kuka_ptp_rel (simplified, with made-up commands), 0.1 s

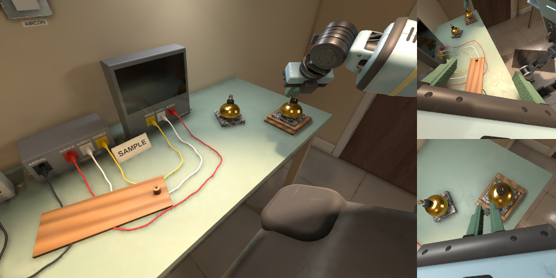R joints 106 107 -66 114 68 -74 -123, 409 -648 944, 41 -42 -81, -71 -70 0, 14. L joints 99 32 -28 106 115 -90 125, 453 90 1082, -17 -85 -51, -81 41 -42, 110. Torso joints 315. Base. Camera 202 -61 1225, 54 -55 -64, -72 -70 0

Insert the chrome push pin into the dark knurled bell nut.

R: PTP_REL {A1 0.11, A2 -0.34, A3 -0.35, A4 -2.32, A5 -0.32, A6 -0.32, A7 -0.16}
R: GRIP(0.0)
L: PTP_REL {A1 -0.19, A2 0.03, A3 -0.02, A4 0.01, A5 -0.05, A6 0.03, A7 -0.12}
SET_torso({t1 1.0})
